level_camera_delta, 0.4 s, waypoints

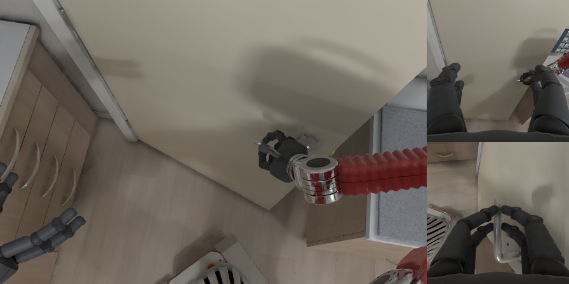R 145 885 270, -26 82 51, 45 -36 81, 2, tips 19 -6 146, 18 13 147, -18 12 147, -18 -13 148. L -272 585 100, 52 16 84, 85 -15 -50, 126, tips 18 74 147, 18 -74 147, -18 -74 147, -18 74 147. Camera 1915, 1 95 31, 100 -1 0

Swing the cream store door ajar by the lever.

R500500499500500500532t499481501i500515499m500515499r500485498 L500500500
